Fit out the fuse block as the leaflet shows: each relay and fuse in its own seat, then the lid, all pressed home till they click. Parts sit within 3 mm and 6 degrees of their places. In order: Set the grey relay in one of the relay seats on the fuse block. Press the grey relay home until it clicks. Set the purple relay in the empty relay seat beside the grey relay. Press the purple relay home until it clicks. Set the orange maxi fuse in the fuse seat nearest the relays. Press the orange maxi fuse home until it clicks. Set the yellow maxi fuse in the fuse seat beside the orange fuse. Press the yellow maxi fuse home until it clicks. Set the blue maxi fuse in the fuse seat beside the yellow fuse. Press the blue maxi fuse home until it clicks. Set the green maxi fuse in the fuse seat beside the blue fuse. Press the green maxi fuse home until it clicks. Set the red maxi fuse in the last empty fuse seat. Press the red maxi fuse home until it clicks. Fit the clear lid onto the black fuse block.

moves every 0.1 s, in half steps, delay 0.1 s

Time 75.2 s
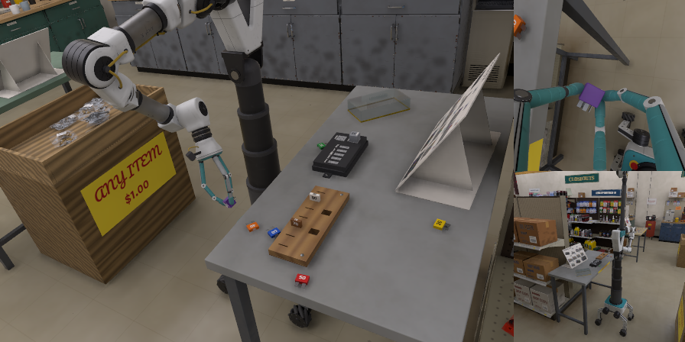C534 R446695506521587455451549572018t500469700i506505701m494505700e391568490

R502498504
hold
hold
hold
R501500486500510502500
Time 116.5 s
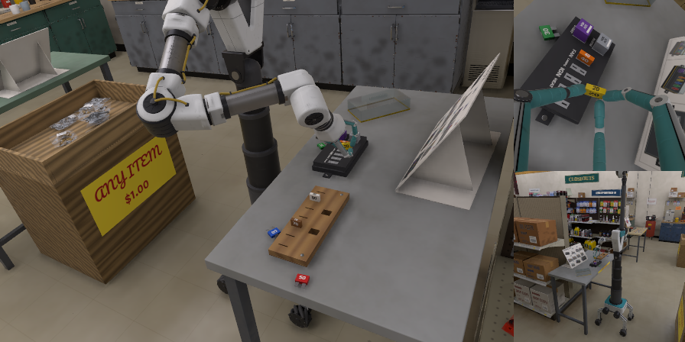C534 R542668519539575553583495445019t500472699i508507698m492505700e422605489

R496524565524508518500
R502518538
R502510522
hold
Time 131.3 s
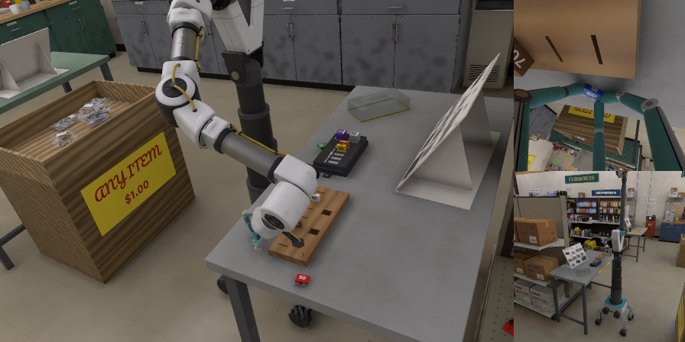C534 R470686456471574561408495462018t500469700i502505701m491504700e438595480

R505480512504496496500
R516460520507490487500
R532442539513480471500
R548436556520470456500
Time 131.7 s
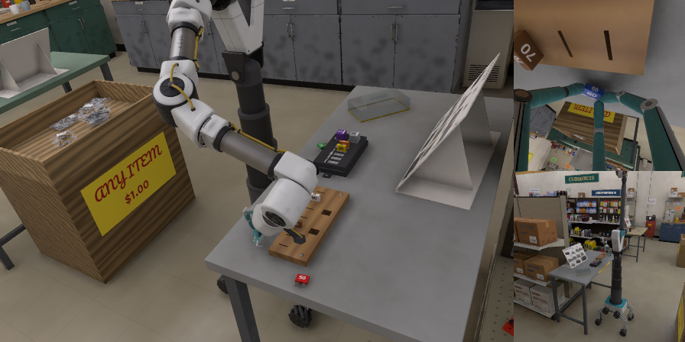C534 R471683458471574561409499459018t500470700i503506702m491504700e437594480

R561442570524464443500
R570448577526460435500
R574456581523458431500
R574462581521458428500
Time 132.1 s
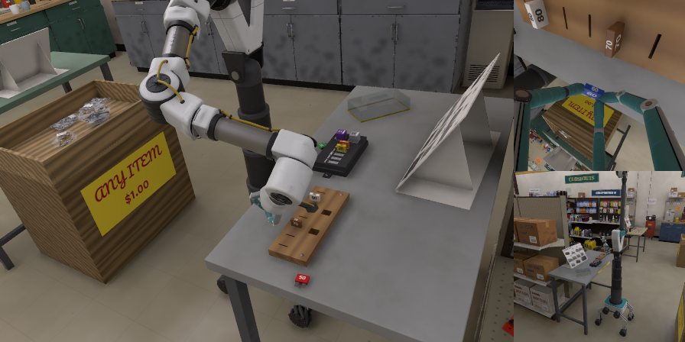C534 R479675466479573565419525446018t500470700i503506702m491504700e430591479

R573466583517458426500
R573470583515458424500
R573474583511458425500
R573476583507458425500
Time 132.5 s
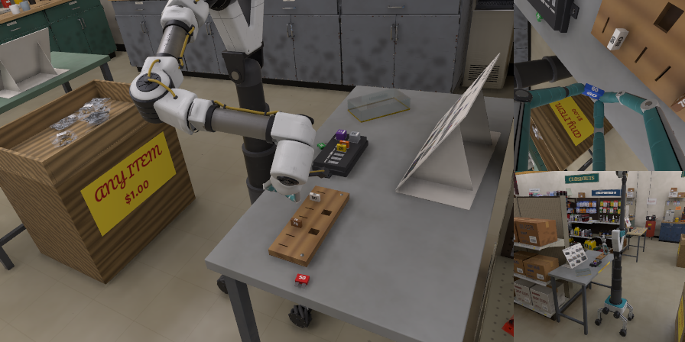C534 R493670480494572569454559434018t500470700i503506702m491504700e425590480

R575478583502458423500
R575482583500458424500
R573484585496460424500
R573486583492460424500
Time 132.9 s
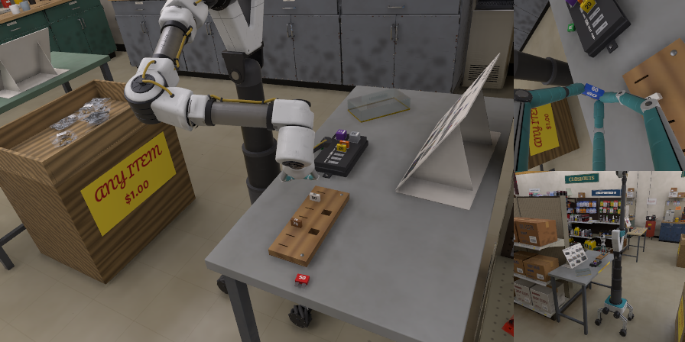C534 R504667491505571570491570429018t500470700i503506702m491504700e421591481

R575488585488460423500
R573490585484460423500e483512512
R573494585480460424500e485514512
R573496585479462426500
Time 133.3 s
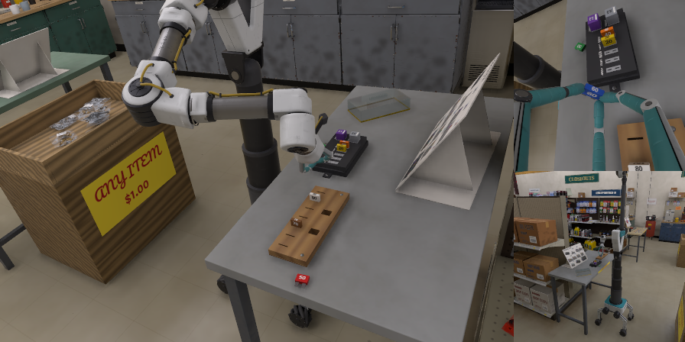C534 R518666505520570568539558429018t500470700i503506702m491504700e419593483

R573500585475462426500
R573504583471462429500
R566508576472466437500
R557514567472472444500
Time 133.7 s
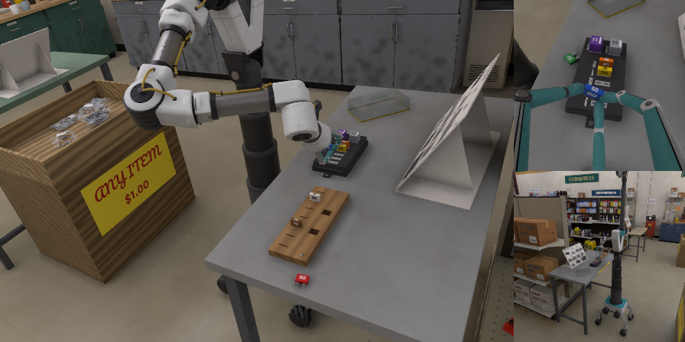C534 R530666517533569565571527435018t500470700i503506702m492504700e418597485

R541518552478480460500
R528522535485486471500
R516516522
R507510511495496492500
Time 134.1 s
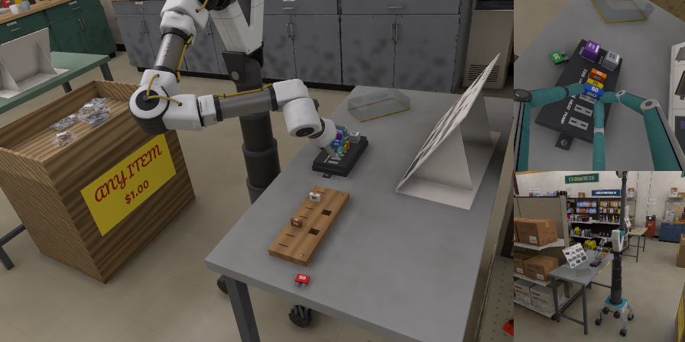C534 R537669524541568561581504442018t500470700i503506702m492504700e418602488

hold
hold
hold
hold
R496504502498506500500
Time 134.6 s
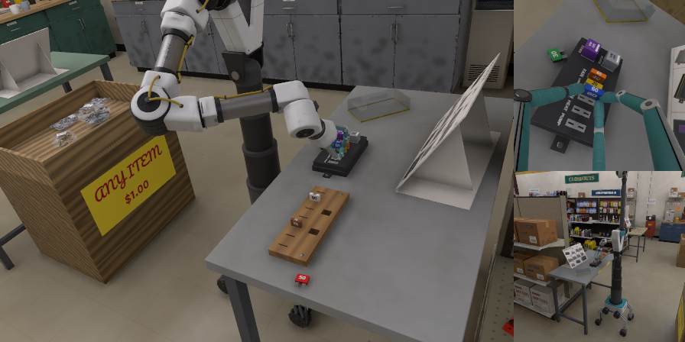C534 R538670525541568561582501443018t500470700i503506702m492504700e418603489

R494508503494510503500
R494510503494510503500
R498508504
R500508504
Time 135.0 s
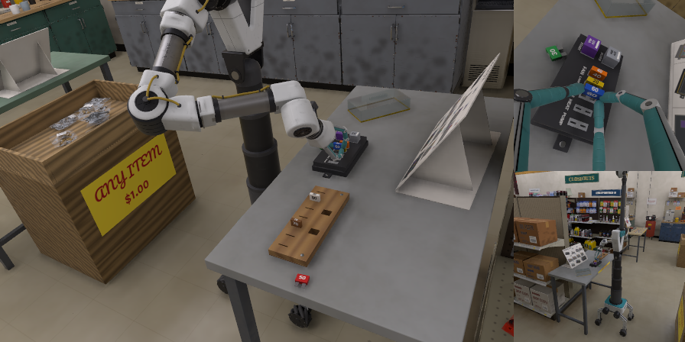C534 R538672525543569557580501439018t500470700i503506702m492504700e417603489

R503508506500502500500
R502510504
R500510504
R500510502
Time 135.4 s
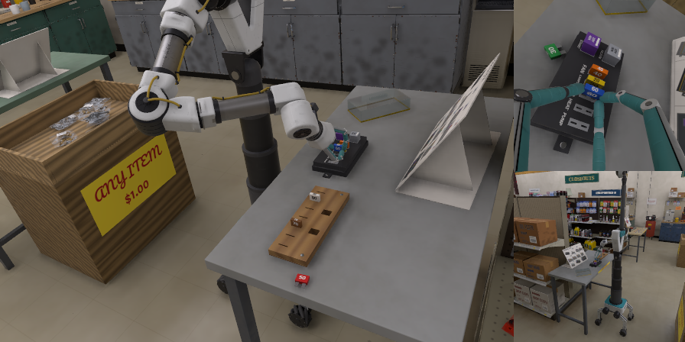C534 R538673525544570557579501439018t500470700i503506702m492504700e416604490

R502508500
hold
hold
hold
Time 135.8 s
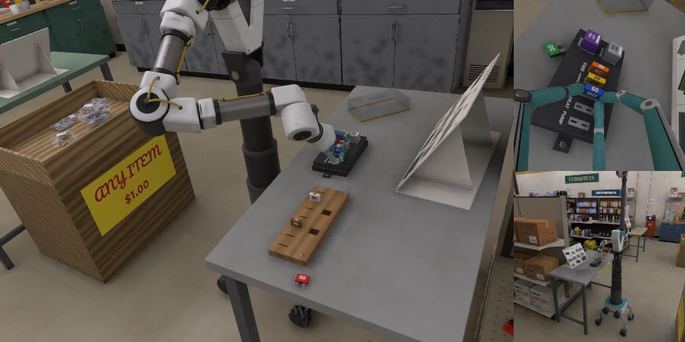C534 R538674524544569557579501438018t500470700i503506702m492504700e417604490

hold
Rt500481500i512500498
Rt500480500i514498498
Rt500479500i514497497
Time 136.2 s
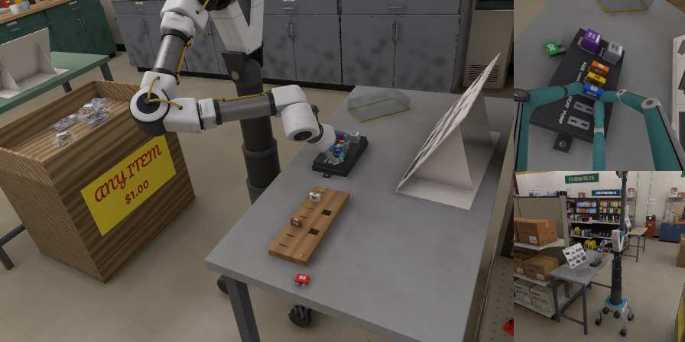C534 R538675524544570557579501438019t500468700i504505701m492504700e417604490

Rt500488499i503501498
Rt500501500i494501500
Rt500507500i492502501
Rt500509500i493501501
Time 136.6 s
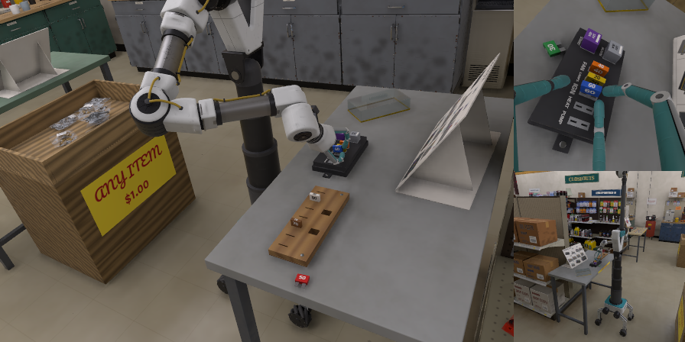C534 R538675524544570557579501438036t500448700i513504699m492504700e417605490

hold
hold
hold
R502478502
R506460499496498498500
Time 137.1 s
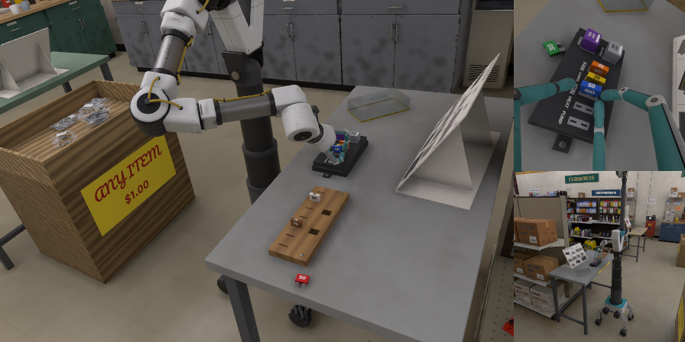C534 R538675524544570557579501438029t500455699i508504699m492504700e417605490

R520446500475494494500
R534446501457488488500
R539458504448488485500
R535474505454490484500
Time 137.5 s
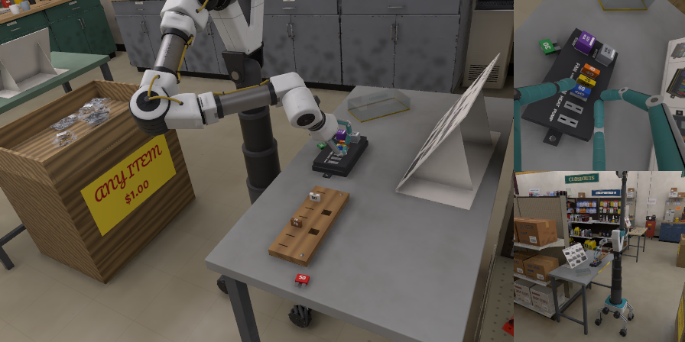C534 R540669524544574551580493441029t500455699i507504699m492504700e418603489

R522492504469494489500
R512502503
R504512502
R502516500
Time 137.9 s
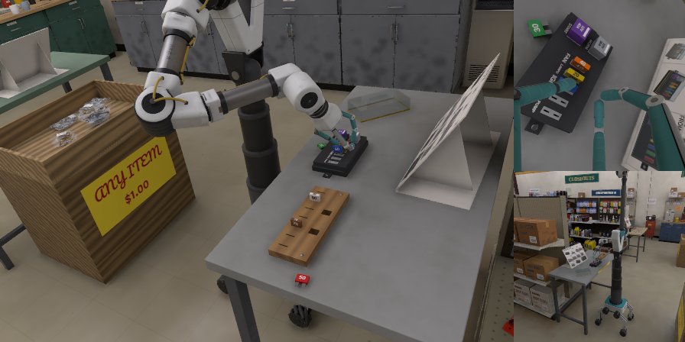C534 R545667523547580538582477448029t500455699i507504699m492504700e420605489

R500522500
R498524498t500497501
R498526498t500494502
R496528498t500490502
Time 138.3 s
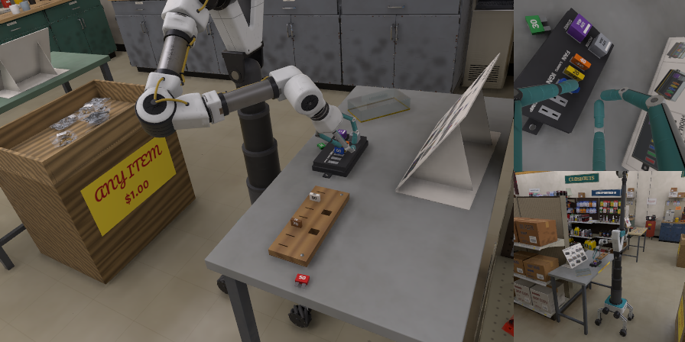C534 R546669522547580538582476448026t500460699i507504699m492504700e420606490

R496526500t500485502
R496520500t500482502
R498506502t500481501
R498488504t500480501
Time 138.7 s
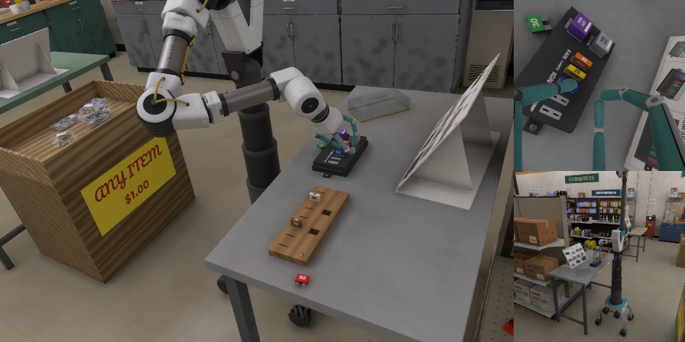C534 R546670522547580538582477448028t500457700i507504699m492504700e421606490

R497466506t500480501
R497448506t500486500
R498450504t500505500
Rt500515499
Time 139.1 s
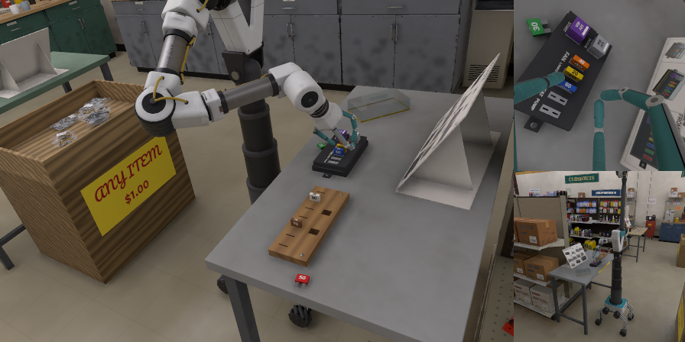C534 R545665522547580538582476448041t500437700i507504699m492504700e420604489

Rt500515499
R500492504t500509499
Rt500504500
hold
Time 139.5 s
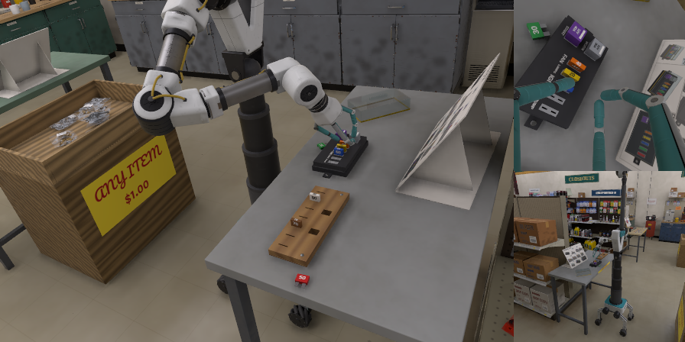C534 R545663522547580537582476448030t500454699i507504699m492504700e420603488

R499496506500498500500
R497486510496492496500
R492478517489484491500
R487476527478470482500
R480480538469458473500
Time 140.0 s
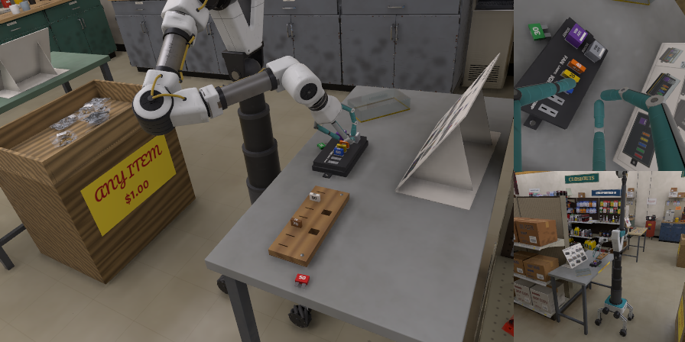C534 R545661523547580538583474451029t500455700i507504699m492504700e420602488

R477488549461448468500
R473496553456444464500
R473502555452442465500
R471508555450440465500
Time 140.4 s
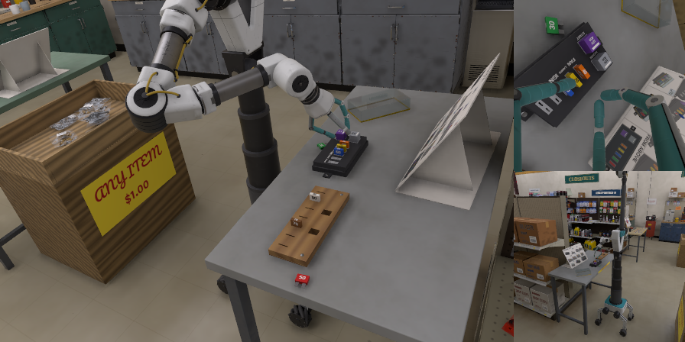C534 R543659528550579535586457474029t500455700i507504699m492504700e416600488

R472510557450440465500
R471512555450442467500
R473512551453446471500
R479512546457452474500e487472491
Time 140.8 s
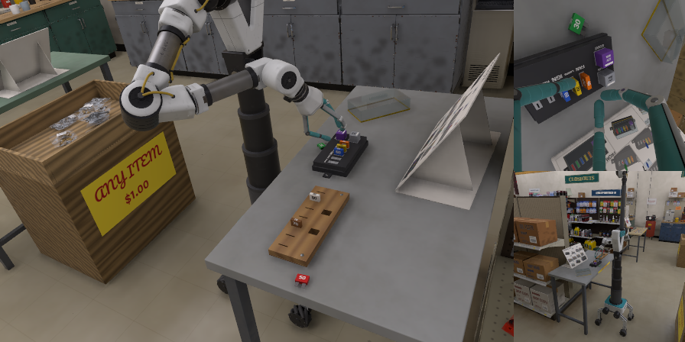C534 R538661536555578531577439519029t500455700i507504699m492504700e411599490

R480512544459456476500e503446470
R478516544457454476500e514436460
R475520549451450475500e511452471
R471522553447446473500
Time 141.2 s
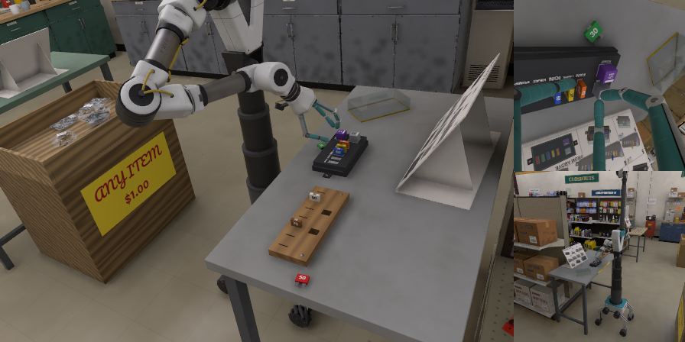C534 R535663543558577527559438551029t500455700i507504699m492504700e411595487

R470524557445444473500
R470526557443442476500
R471530555441442476500
R471534555440444478500
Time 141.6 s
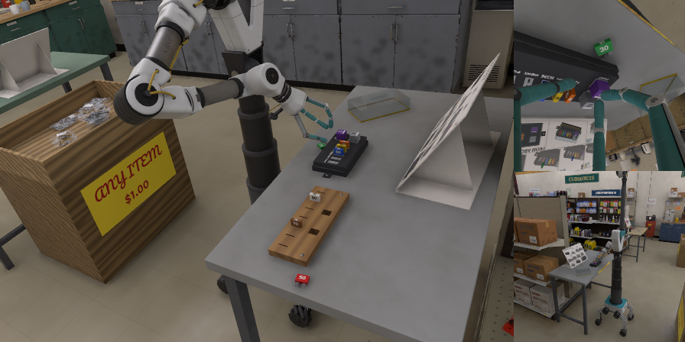C534 R531667550561576522532451581029t500455700i507504699m492504700e412595487

R473538555440446478500
R475538553446450481500
R478540544452456485500
R483538534465468489500
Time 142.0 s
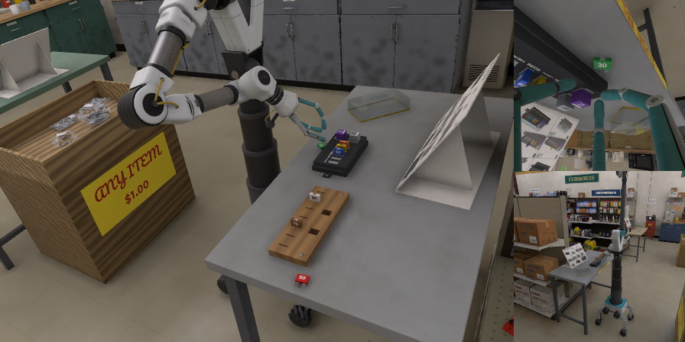C534 R527672557564575517501477597029t500455700i507504699m492504700e412601491

R488534523475478492500
R493524515485488495500
hold
hold
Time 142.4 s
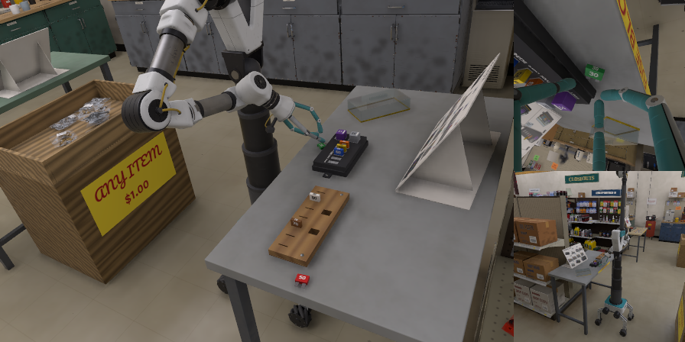C534 R525678561566574514485494599029t500455700i507504699m492504700e412605493

hold
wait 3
R502498502
hold
hold
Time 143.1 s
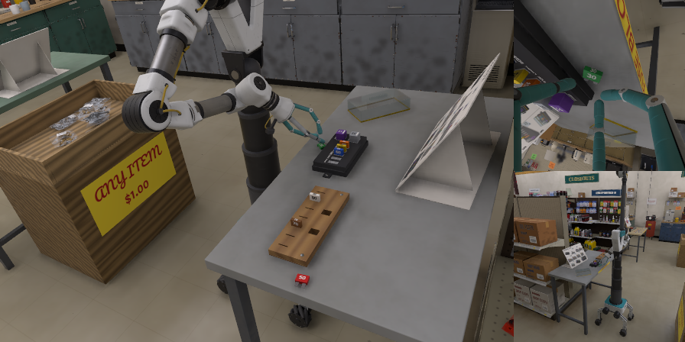C534 R525679562566574514484495599029t500455700i507504699m492504700e412606493

hold
hold
R502512500502498500500
R504526498502498498500
R504534498
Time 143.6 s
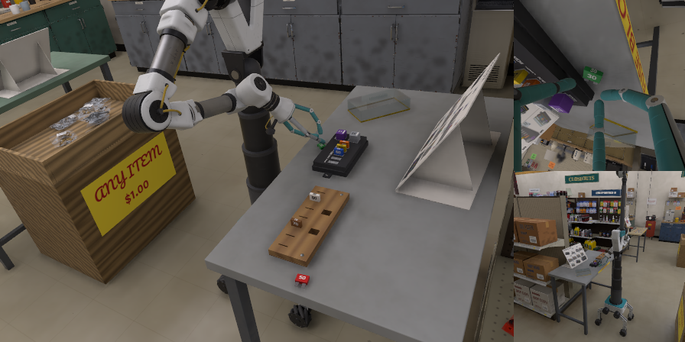C534 R525679561566574514484495599029t500455700i507504699m492504700e412606493

R502536500
R500528502
R500520502
hold
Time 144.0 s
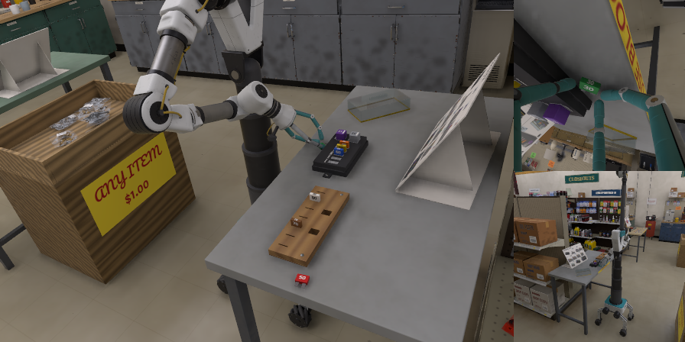C534 R526684561567573516483494598029t500455700i507504699m492504700e412607494

hold
Ri503500501
Ri505499502
Ri507499503
Ri509499503
Rt500514500i506499502
Ri498495499
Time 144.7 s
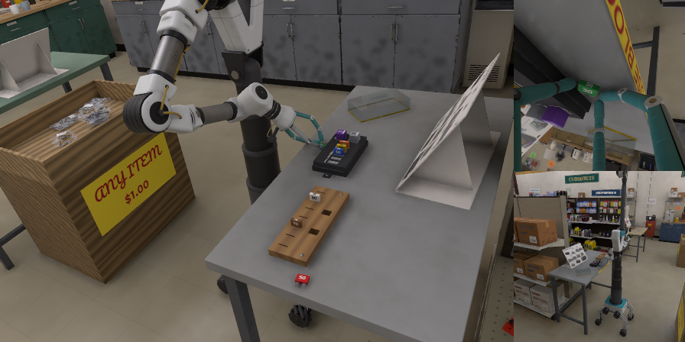C534 R525685561567573516483494598028t500455700i506504700m492504700e412607495

Ri495493497
Rt500506499i493491495
Rt500508499i492489494
Rt500511498i492489493
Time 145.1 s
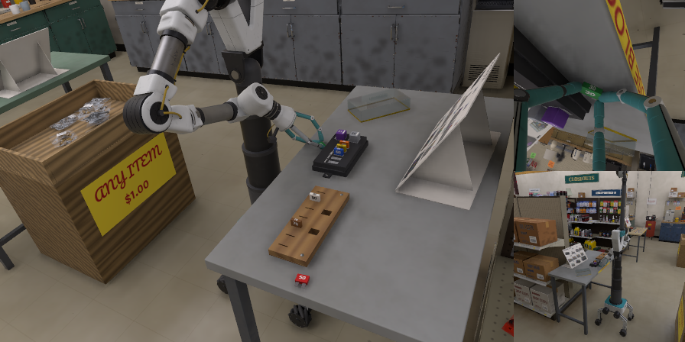C534 R525686561567573515483494598019t500465700i504503698m492504700e412607495

Rt500514498i493488494
Rt500517497i494487495
Rt500520496i496485497
Rt500522495i498483498
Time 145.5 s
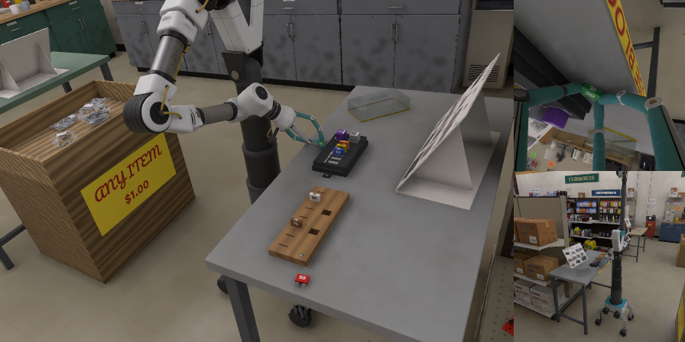C534 R525686561567573515483494598019t500467700i501504697m491505700e412607495

hold
hold
hold
R486482497502502500500
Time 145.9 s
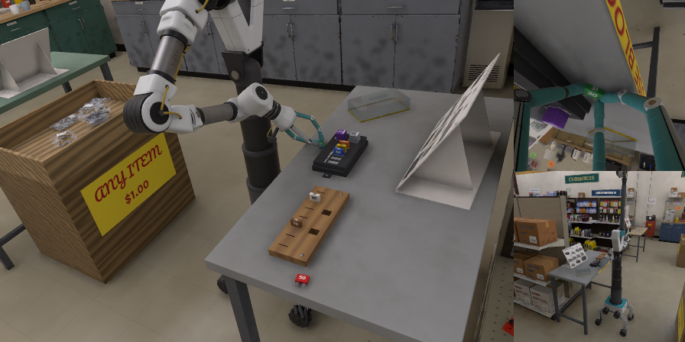C534 R525686561567573515483494598018t500470699i504506700m492504700e412607495

R469464491508504501500
R454438479520514504500
R448420465535524509500
R455418456550536513500
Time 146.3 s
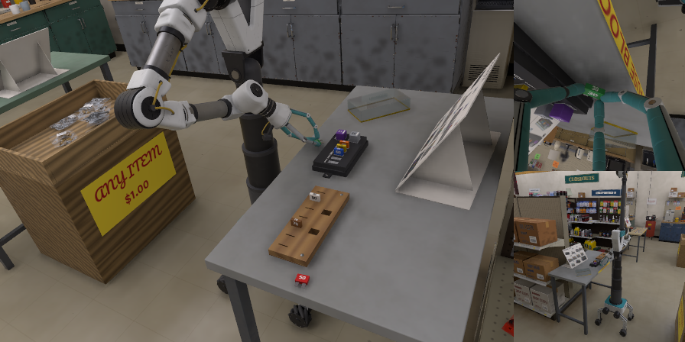C534 R521680559566573517487488599018t500470699i505506700m492504700e408602493

R469424451560542516500
R485438451564546520500
R497448452567546523500
R507456453567548525500
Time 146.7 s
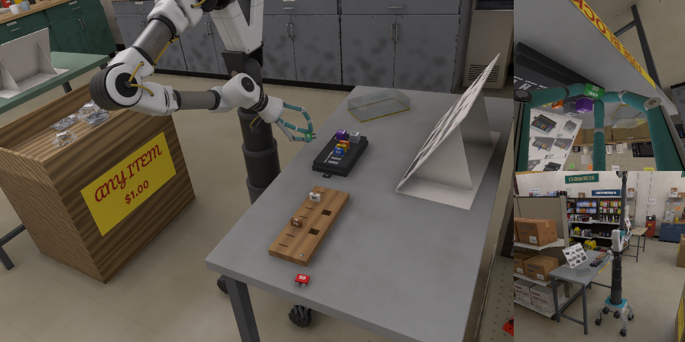C534 R516670552565572524507463593018t500470699i505506700m492504700e401584488

R513464452565548528500
R517468452565548532500
R521474454564546534500
R523478453562546536500
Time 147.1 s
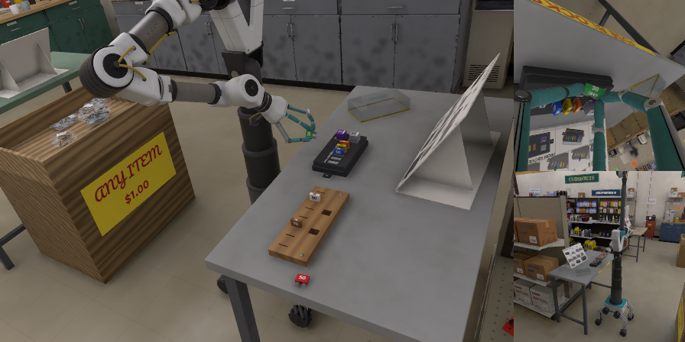C534 R517665546562571533536437569018t500470699i505506700m492504700e400573485

R526482455560546538500
R526486457558546540500
R526488459559546542500
R528490463557546545500
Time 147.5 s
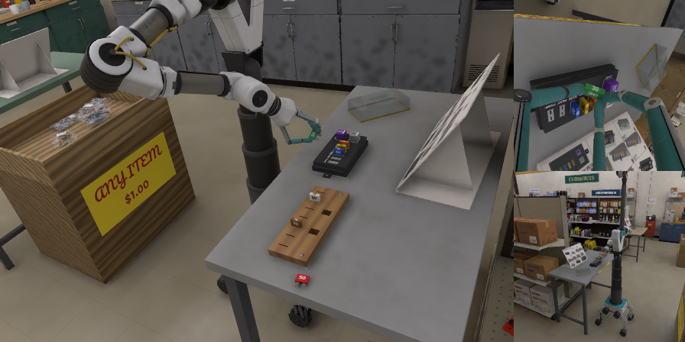C534 R520662538557571542562429534018t500470699i505506700m492504700e402569483

R530492463557544547500
R533494465555544549500
R535496464555544551500
R537500464552544553500
